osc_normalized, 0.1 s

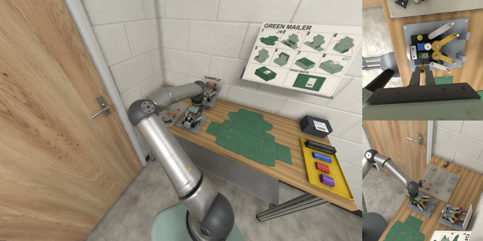R 525 -176 80, 0 0 -100, 65 -76 0, 13. Base. Head -21 44. Camera 9 121 627, 67 -26 -69, -36 -93 0

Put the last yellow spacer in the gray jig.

[-0.001, -0.002, -0.060, 0.000, 0.000, 0.000, 0.99, 0.000, 0.000, 0.000, 0.000, 0.000]
